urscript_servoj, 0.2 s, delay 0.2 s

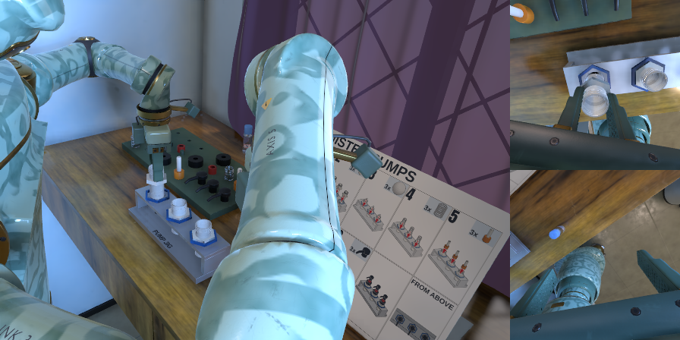R joints 126 53 -82 116 -117 134 -163, 441 -233 283, 0 0 -100, 0 -100 0, 110. L joints 94 67 -76 140 130 -118 112, 374 255 127, 0 0 -100, 2 -100 0, 30. Torso joints 199. Base. Camera 275 -570 614, 32 80 -50, 94 -33 8
servoj([2.1935, 0.9302, -1.4376, 2.0238, -2.0474, 2.3407, -2.8465]) # right
rq_move(0) # right
servoj([1.6460, 1.1776, -1.3237, 2.4405, 2.2741, -2.0544, 1.9625]) # left
rq_move(184) # left
set_torso([0.199])
set_base([0.000, 0.000, 0.0000])

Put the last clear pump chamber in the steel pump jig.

servoj([1.6080, 1.1784, -1.3297, 2.4396, 2.2201, -2.0307, 1.9443]) # left
rq_move(207) # left
set_base([0.000, 0.000, -0.0003])
